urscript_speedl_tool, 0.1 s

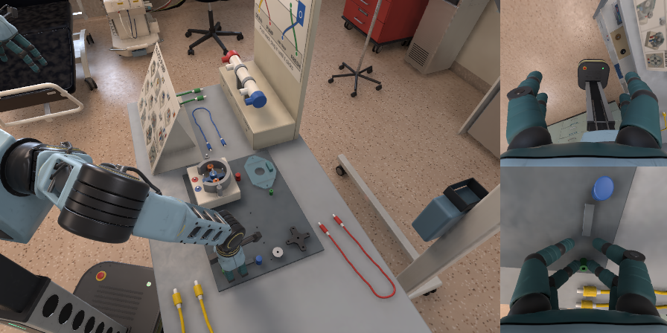R -56 821 305, 0 100 0, 47 0 -88, 24, tips 18 -20 131, 19 20 131, -19 12 129, -19 -12 129. L -694 492 802, 0 100 0, 99 0 -16, 112, tips 19 66 131, 19 -66 131, -19 -66 131, -19 66 131. Base. Camera 848, 0 78 63, 100 0 0

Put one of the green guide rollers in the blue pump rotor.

speedl(in_tool([0.000, 0.000, 0.000, 0.00, 0.00, 0.00]), a=5) # right
rq_move(200) # right
set_thumb([0.000, 0.000, 0.000]) # right
set_index([0.000, 0.000, 0.000]) # right
set_middle([0.000, 0.000, 0.000]) # right
set_ring([0.000, 0.000, 0.000]) # right
speedl(in_tool([0.000, 0.000, 0.000, 0.00, 0.00, 0.00]), a=5) # left
rq_move(0) # left
set_thumb([0.000, 0.000, 0.000]) # left
set_index([0.000, 0.000, 0.000]) # left
set_middle([0.000, 0.000, 0.000]) # left
set_ring([0.000, 0.000, 0.000]) # left
set_base([0.000, 0.000, 0.00])
